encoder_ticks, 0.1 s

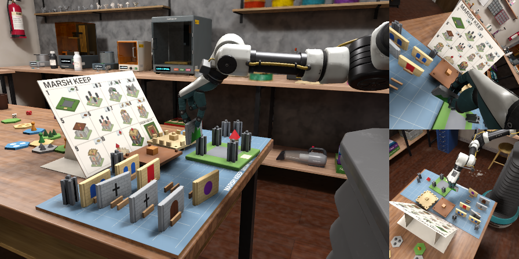R joints 1 61 99 44 -61 22, 460 -539 151, -2 -7 -100, 98 -21 -1, 7, tips 15 34 124, 24 56 126, 7 57 126, -9 40 57, -21 40 52. Torso joints 347. Base. Camera 224 235 357, 28 -92 -27, -96 -29 0
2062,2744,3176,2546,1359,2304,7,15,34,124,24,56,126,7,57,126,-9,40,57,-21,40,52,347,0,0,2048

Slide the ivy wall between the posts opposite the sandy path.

2073,2790,3097,2607,1398,2247,0,16,44,121,23,50,124,6,52,123,-10,41,57,-21,40,52,347,0,0,2048
